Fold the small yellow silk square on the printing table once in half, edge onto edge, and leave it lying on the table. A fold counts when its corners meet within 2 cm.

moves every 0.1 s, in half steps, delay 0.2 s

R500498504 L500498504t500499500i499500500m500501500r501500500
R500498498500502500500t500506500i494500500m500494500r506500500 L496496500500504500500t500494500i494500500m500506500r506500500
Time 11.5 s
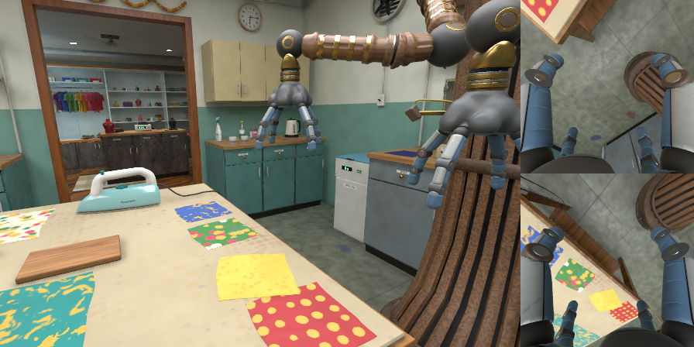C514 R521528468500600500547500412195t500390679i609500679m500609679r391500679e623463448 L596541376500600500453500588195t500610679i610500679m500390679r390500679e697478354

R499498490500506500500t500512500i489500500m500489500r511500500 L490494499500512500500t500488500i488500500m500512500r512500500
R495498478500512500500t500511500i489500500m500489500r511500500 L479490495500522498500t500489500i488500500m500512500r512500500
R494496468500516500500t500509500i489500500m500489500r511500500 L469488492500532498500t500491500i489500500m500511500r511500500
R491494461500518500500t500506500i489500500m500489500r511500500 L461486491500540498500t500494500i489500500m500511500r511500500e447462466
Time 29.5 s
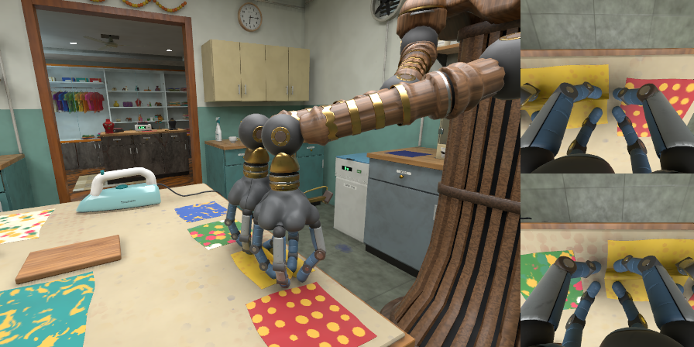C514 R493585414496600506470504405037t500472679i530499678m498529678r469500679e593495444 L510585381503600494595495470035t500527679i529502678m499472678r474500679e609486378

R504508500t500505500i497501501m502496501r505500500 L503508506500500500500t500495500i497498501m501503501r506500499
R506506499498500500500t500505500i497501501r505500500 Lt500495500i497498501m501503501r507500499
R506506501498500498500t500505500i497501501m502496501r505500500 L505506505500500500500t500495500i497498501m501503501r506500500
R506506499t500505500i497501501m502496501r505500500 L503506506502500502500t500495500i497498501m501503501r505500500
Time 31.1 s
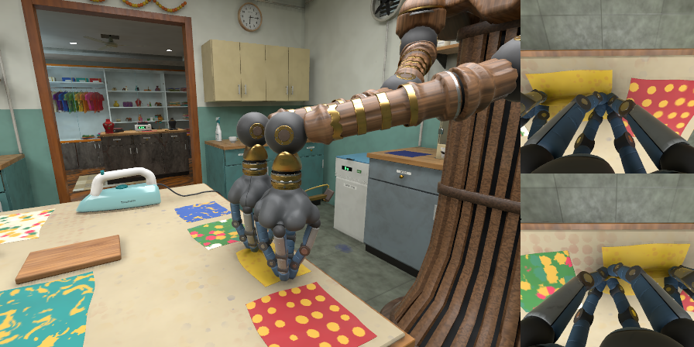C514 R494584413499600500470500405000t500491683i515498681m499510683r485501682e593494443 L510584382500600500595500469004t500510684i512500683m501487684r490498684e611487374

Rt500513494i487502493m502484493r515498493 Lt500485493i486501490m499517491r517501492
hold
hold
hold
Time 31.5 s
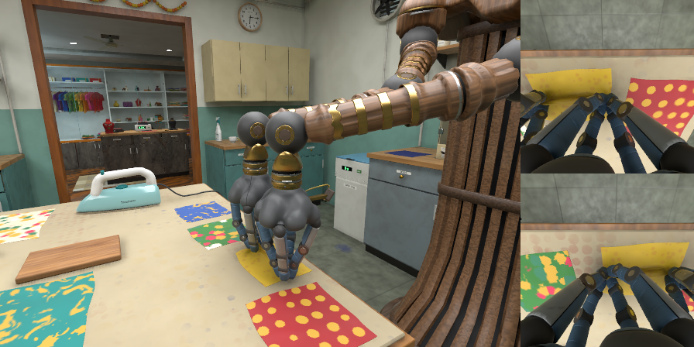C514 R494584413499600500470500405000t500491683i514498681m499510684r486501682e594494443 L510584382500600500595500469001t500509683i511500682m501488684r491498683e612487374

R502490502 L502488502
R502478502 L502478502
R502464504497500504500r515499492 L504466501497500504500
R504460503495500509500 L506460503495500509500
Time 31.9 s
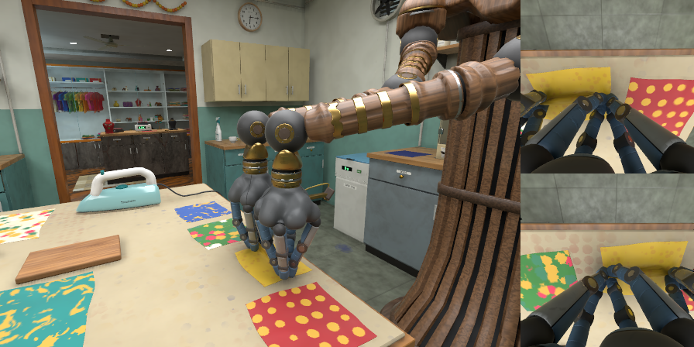C514 R494583413499600500470500405000t500491683i514498681m499510684r486501682e594494443 L510583382500600500595500469001t500509683i511499682m501488684r491498683e612487373

R506472503497500506500 L506472501497500506500
Re494492499 L504490501
Lt500494497i494501497m499506495r505502497
Lt500497496r503502496
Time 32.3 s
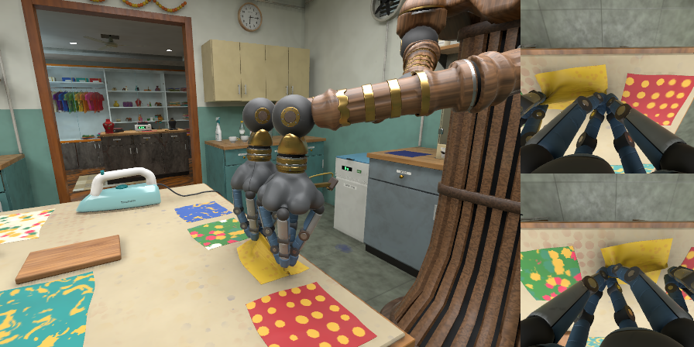C514 R495576413495600497470496405000t500491683i514498681m499510684r486502682e599494439 L510577382495600498595504469001t500509683i511499682m501488684r491498683e615485367

Lr504502495
Lm499507496
Li494500497
Lt500494496i493500496m499508496r506501496
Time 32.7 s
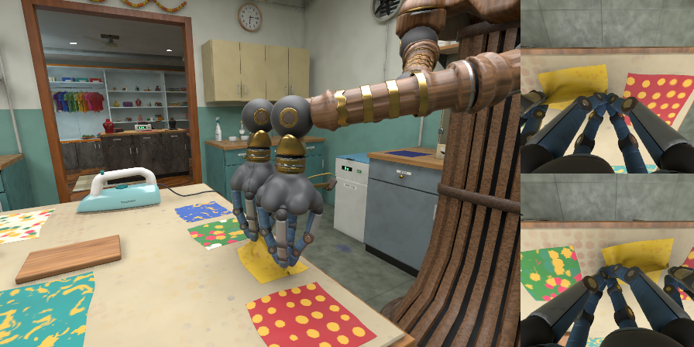C514 R494577413495600497470496405000t500491683i514498681m499510684r486502682e599493439 L510577382496600498595503469004t500511682i511500682m501488682r489499682e615485367

Lr507501497
Lr507501497
Lt500493497i492499496m500509495r508501496
hold
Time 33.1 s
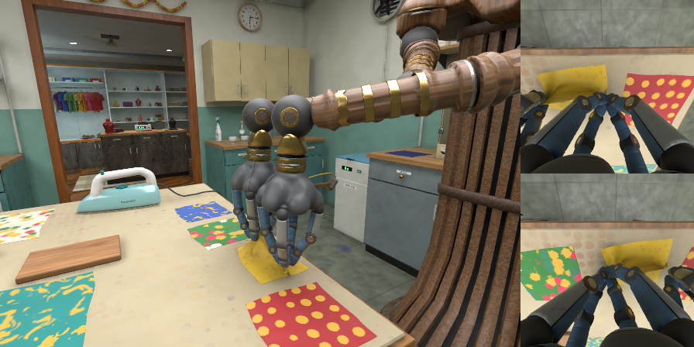C514 R494577413495600497470496405000t500491683i514498681m499510684r486502682e599493439 L510577382496600498595503469003t500511681i511500681m500488682r489499681e615485367

Lt500494496
Lt500495497i493499496m500508496r507501496
hold
Lt500493496i492499495m499510494r508501495
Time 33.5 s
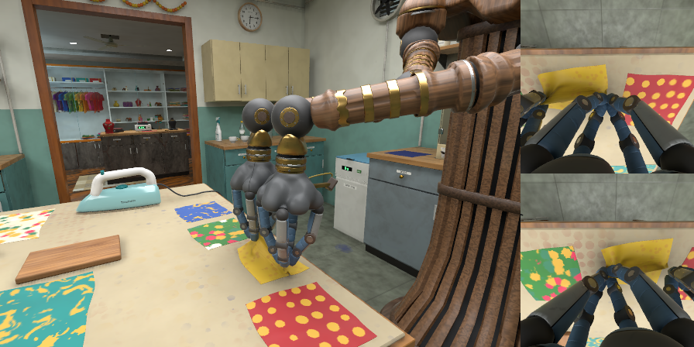C514 R494577413495600497470496405000t500491683i514498681m499510684r486502682e599493439 L510577382496600498595503469003t500511681i511500681m501488682r489499681e615485367

hold
hold
R500500502 L502498502t500495497i493499496m499508495r507501496
R500502502 L502498502498500500500t500505499i504499498m499498498r497501498
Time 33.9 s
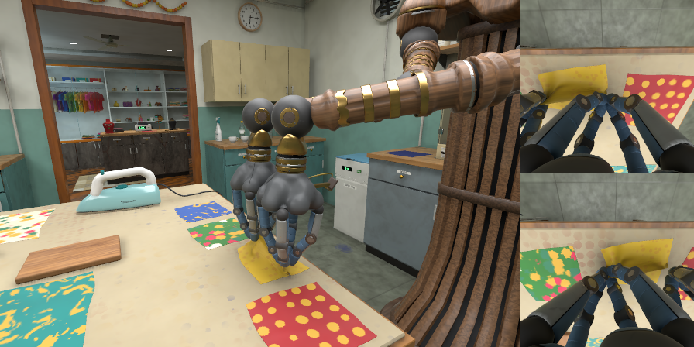C514 R494577413495600497470496405000t500491683i514498681m499510684r486502682e599493439 L510577382496600498595503469003t500510680i511500681m501488681r489499681e615485367

R502504502 L502500502498500498500t500517500i517499499m499484499r483501499
R502508502502500498500 L504500500498498496500t500521500i524499500m499477499r474501501
R500510502 L504500500498498496500t500519499i520500500m499480499r480501500
R500508502 L504500500498500496500t500510499m500489500
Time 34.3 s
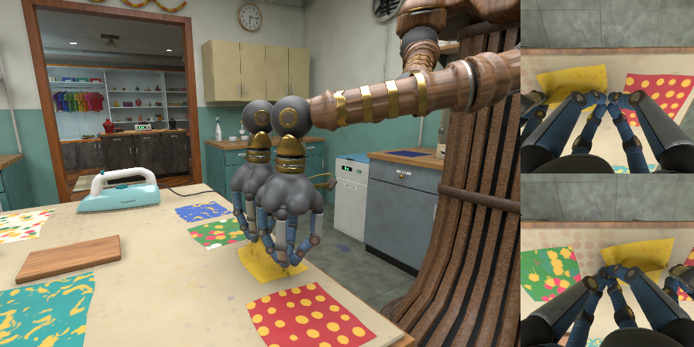C514 R494578413496600498470496405000t500491683i514498681m499510684r486502682e599493439 L510577382497600497595502470019t500520680i518499679m500482679r482500679e614485367

R502508504500500498500 L504500500498500496500m500496500r497500499
R502508504 L504500500496500497500i501500500
R502510502502500498500 L504502501496500497500t500499500
R502510500 L504502501498500496500
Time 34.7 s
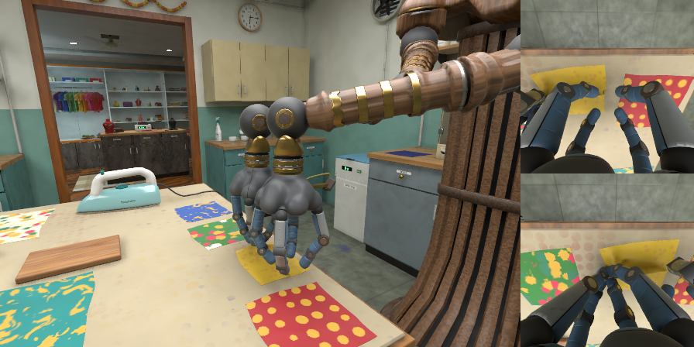C514 R494580413497600499470498405000t500491683i514498681m499510684r486502682e597493440 L511578381500600495595499470048t500534679i534499679m499467679r467500679e613485370

R500508502 L504500500498498496500i499501500m501501500r501500500
R502506504500500498500 L504498500498498496500
R502504504
hold
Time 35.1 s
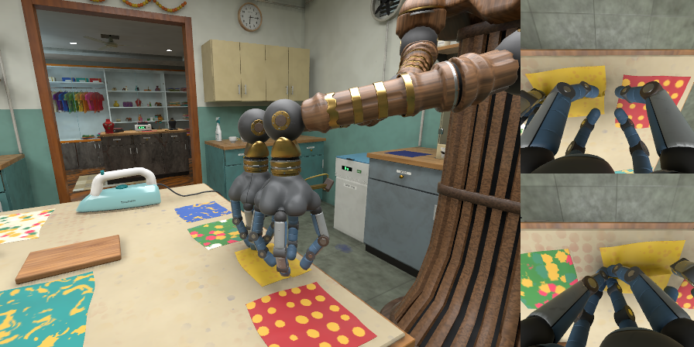C514 R494583412499600500470499404000t500491683i514498681m499510684r486502682e595494442 L511578381503600493596495471047t500533679i534500679m500467679r467500679e611484372

hold
hold
L502508500500502498500
L502518500
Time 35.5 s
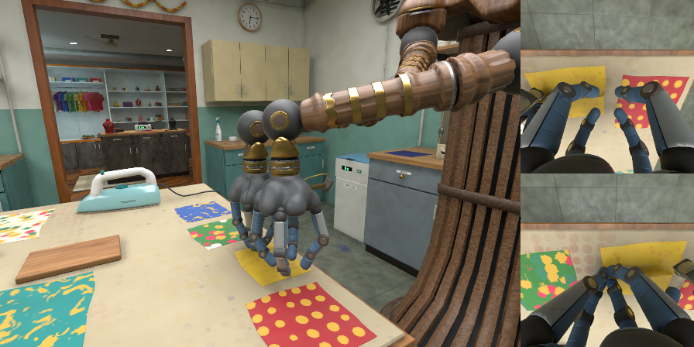C514 R494583413499600499470499404000t500491683i514498681m499510684r486502682e594494442 L511578381503600492596494471046t500533679i533500679m500467679r467500679e610484373

L504522500
L504520500
R502498502 L502514502
L502508502
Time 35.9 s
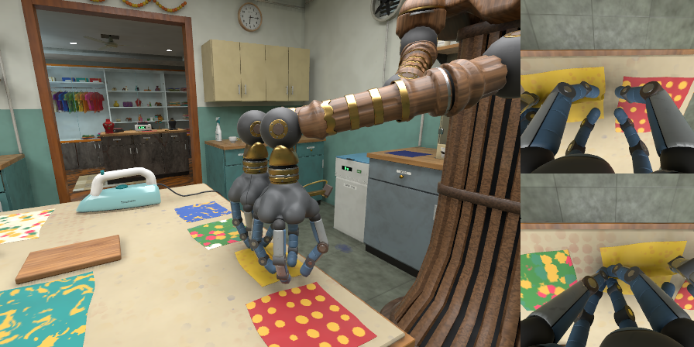C514 R494583413499600499470499404000t500491683i514498681m499510684r486502682e594494442 L511583380505600493595493470046t500533679i533500679m500467679r467500679e609485376

hold
hold
hold
L504498501
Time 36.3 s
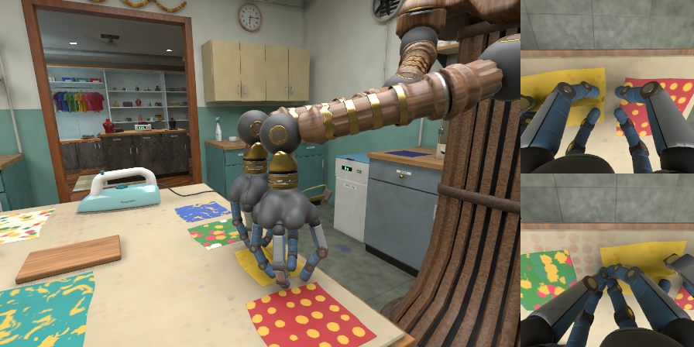C514 R494583413499600499470499404000t500491683i514498681m499510684r486502682e594494442 L511585380504600492595493470046t500533679i533500679m500467679r467500679e609486378

L504502501
L504508501
hold
hold
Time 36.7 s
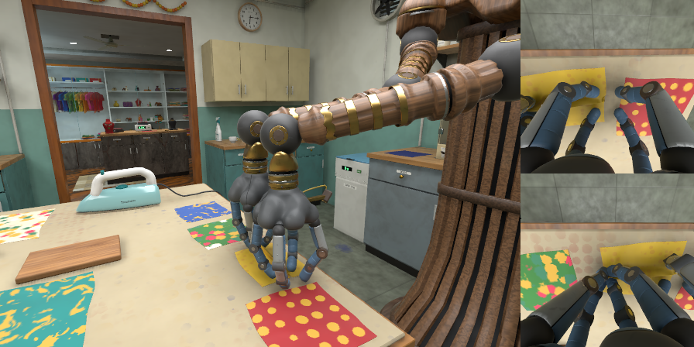C514 R494583413499600499470499404000t500491683i514498681m499510684r486502682e594494442 L511585380504600492595494470045t500533679i533500679m500468679r467500679e609486378

Lm500498501
hold
Li500499501
Li500498501
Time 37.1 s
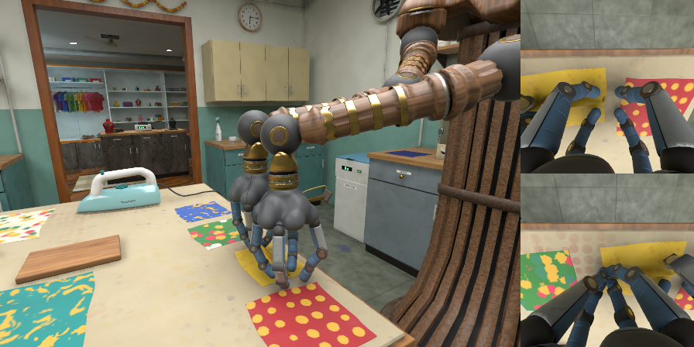C514 R494583413499600499470499404000t500491683i514498681m499510684r486502682e594494443 L510585380504600493595494470045t500533679i533501678m500469678r467500679e609487379

Lm500497501
hold
Li501498501
hold
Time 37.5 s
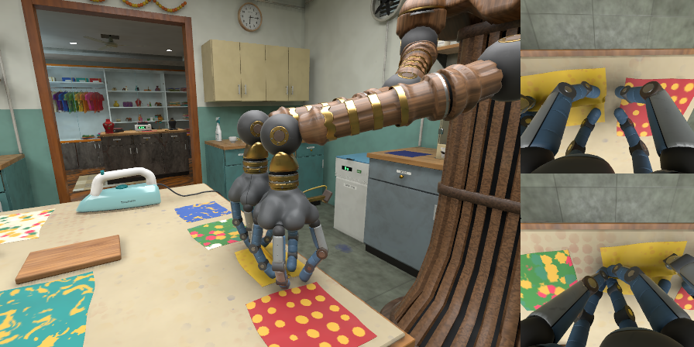C514 R494583413499600499470499404000t500491683i514498681m499510684r486502682e594494443 L511585380504600493595494470045t500533679i532501679m500468678r467500679e609487379

Lt500497500i498499501m500500501r503500500
L504508503t500495500i496500500m500503501r506500500
L503508506t500495500i495500500m500504501
L501510506t500495500i495499501m501504501r506500500
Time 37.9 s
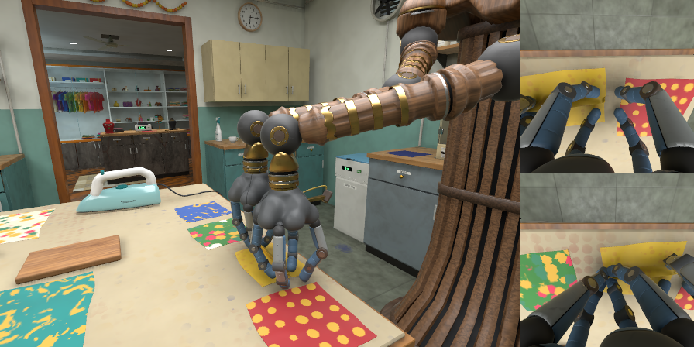C514 R494583413499600499470499404000t500491683i514498681m499510684r486502682e594494443 L511585380504600493595494470044t500532679i532500679m500468678r468500679e609487379

L501510508t500495500i496499501m501504501r506500500
L503510508500500500500t500495500i497498501m501503501r506500500
L505510507t500495500i497498501m501503501r506500500
L505508505500500500500t500495500i497498501m501503501r506500499
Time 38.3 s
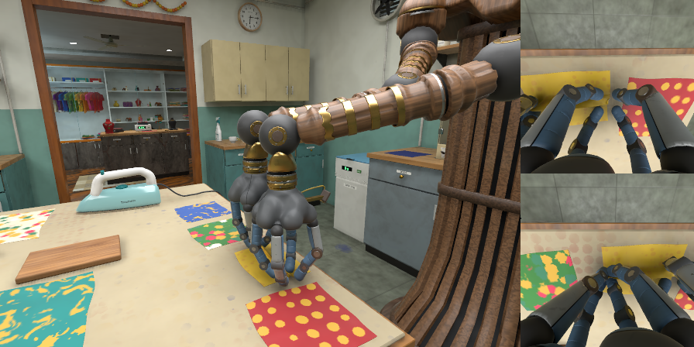C514 R494583413499600499470499404000t500491683i514498681m499510684r486502682e594494443 L510585382504600493595494470030t500525679i524502678m499476678r475500679e608487380

L505506505t500495500i497498501m501502501r506500499
L505504507500500500500t500495500i497498501m501503501r506500500
L503502508t500495500i497498501m501503501r505500500
L503500506500500502500t500494500i497498501r505500500
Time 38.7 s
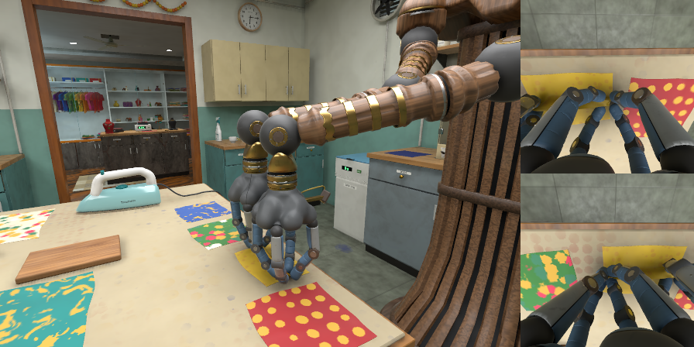C514 R494583413499600499470499404000t500491683i514498681m499510684r486502682e594494443 L509585382503600495595496470019t500519679i519502678m499481678r482500679e608487380

L505500505502500502500t500494500i496498501m501503501r506499500
L505498505504500501500t500494500i496499501m501504501r506500500
L504496503t500494499i495499500r506500499
L506494503504500501500t500493499i494499500m501505500r508500501
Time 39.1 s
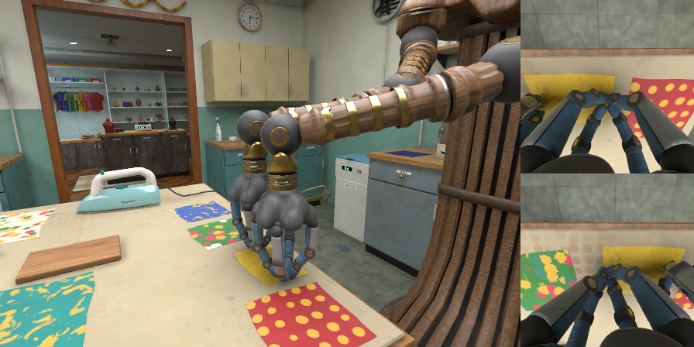C514 R494583412499600499471498404000t500491683i514498681m499510684r486502682e594494442 L509585383502600497595497470009t500513680i515501679m499484679r488500680e609487378

L504494503504500501500t500493499i493499499m501507499r508500500
L504494501502500502500t500492500i493500499r509500499
L504496501t500491499i490500500m500509499
Li489500499m500511500
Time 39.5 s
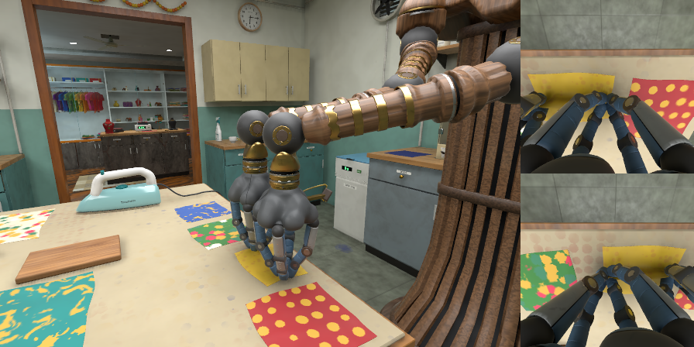C514 R494583412499600499470499404000t500491683i514498681m499510684r486502682e594494442 L509584383501600499595499470005t500510682i513500681m500486681r490499683e611488376

Li489500497m500512498
Lt500489495i489500495m500512494r511502495
Lt500485493i483500492m500515490r517501492
Lm500515490
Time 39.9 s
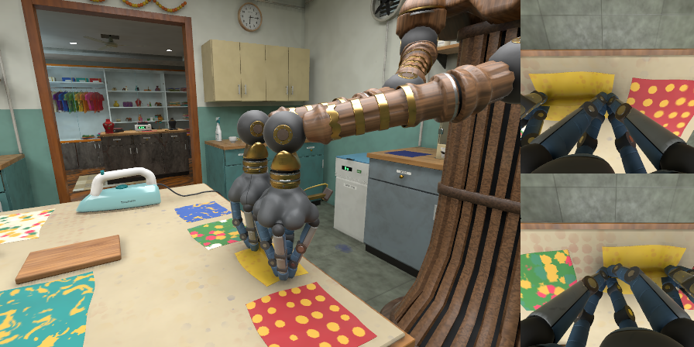C514 R494583412499600499470499404000t500491683i514498681m499510684r486502682e594494442 L509584383500600500595500470003t500510684i512501684m500487684r489499684e611488375

R502494502 L504494501
R502488502 L502486502m501516491
R502476502499500504500 L502472502499500504500
R504464503497500508500 L504460503495500509500i483501492
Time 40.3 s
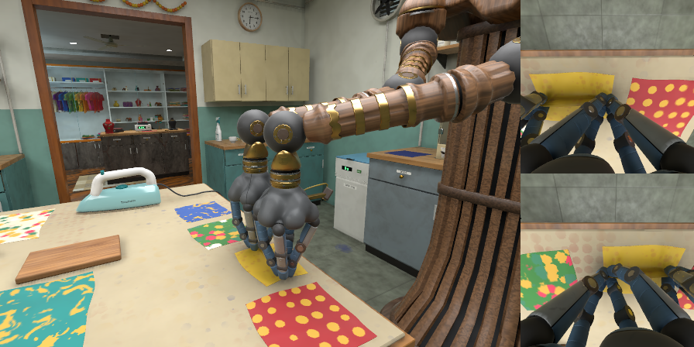C514 R494582412499600499470499404000t500491683i514498681m499510684r486502682e594493442 L509583383500600500595500470002t500508683i511499684m499486683r490498684e611487375

R506454503494500515500e537496477 L506450503492500515500
R504448501490500519500 L504446501490500519500
R500446498489500524500 L500448498487500524500e526486452
R489452495487500528500 L491452495485500526500e523484459
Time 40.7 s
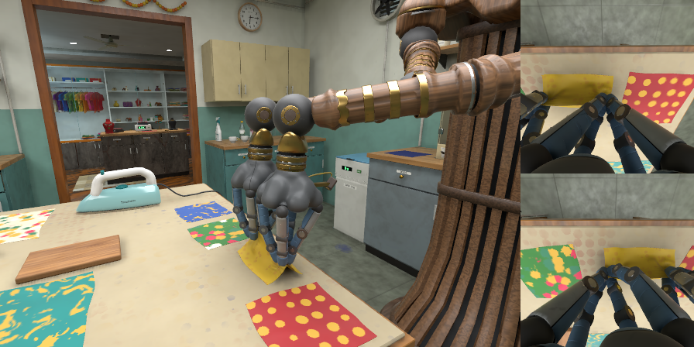C514 R494575412491599495471492405000t500491683i514498681m499510684r486502682e602493438 L509575383492600495595507470002t500508683i511499684m499486683r490498684e616486366

R476462489485500528500 L476460489487500526500
R464470482487500528500 L464470482487500528500
R457482477487500528500 L457480479485500528500
R457492475487500526500e499514506 L457490477485500526500
